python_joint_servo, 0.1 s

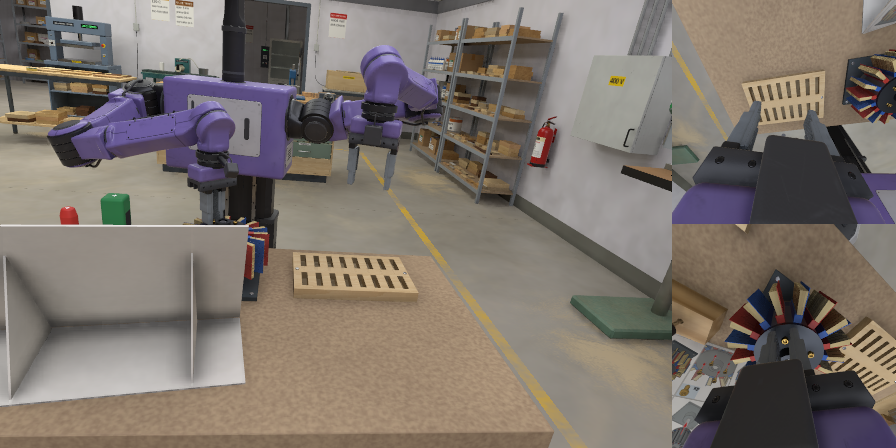R joints 74 10 106 103 -53 -134 -96, 388 53 150, 0 0 -100, -81 59 0, 18. L joints 154 73 42 106 -27 -125 61, 439 392 291, 0 0 -100, -17 -99 0, 63. Torso joints 781. Base. Camera 1295 350 515, -93 -2 -36, -6 99 10
right.servo_j([1.294, 0.181, 1.849, 1.797, -0.927, -2.337, -1.667])
right.gripper.move(0.018)
left.servo_j([2.694, 1.273, 0.738, 1.848, -0.473, -2.175, 1.065])
left.gripper.move(0.063)
torso.move(0.781)
base.move(0.000, 0.000, 0.000)

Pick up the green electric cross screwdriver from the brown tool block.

right.servo_j([1.299, 0.180, 1.849, 1.796, -0.922, -2.338, -1.666])
right.gripper.move(0.025)
